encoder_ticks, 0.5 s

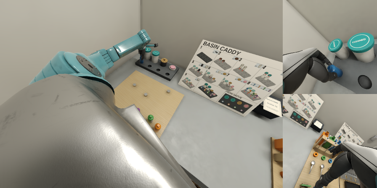R joints 26 57 0 124 53 -91 27, 461 -371 201, 1 0 -100, 100 0 1, 96, tips 15 -12 123, 21 106 124, 4 106 125. L joints 34 57 -16 76 24 -81 67, 494 623 75, 1 0 -100, -35 -94 0, 14, tips 15 -27 125, 15 -67 126, 6 -45 63. Torso joints 314. Base. Camera 106 59 538, 32 47 -82, 83 -56 0
2343,2696,2051,3454,2647,1007,2358,96,15,-12,123,21,106,124,4,106,125,2433,2697,1870,2914,2322,1128,2811,14,15,-27,125,15,-67,126,6,-45,63,314,0,0,2048

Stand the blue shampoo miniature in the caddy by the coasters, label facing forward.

2343,2696,2052,3454,2648,1008,2358,96,15,-12,123,21,106,124,4,106,125,2433,2698,1870,2915,2322,1129,2811,19,15,-23,125,15,-71,126,6,-45,62,314,0,0,2048
